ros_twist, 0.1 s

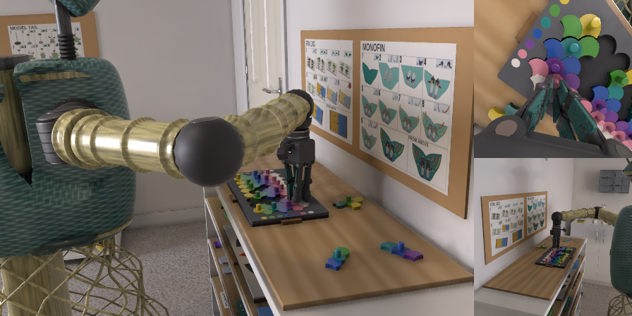R 631 -231 52, 0 0 -100, -47 88 0, 12. Base. Camera 329 -1420 479, 12 96 -26, 99 -13 -5

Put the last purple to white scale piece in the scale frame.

twist: {linear: {x: 0.000, y: 0.004, z: 0.001}, angular: {x: 0.00, y: 0.00, z: 0.00}}
gripper: {position: 0.022}
cmd_vel: {linear: {x: 0.000, y: 0.000}, angular: {z: 0.00}}
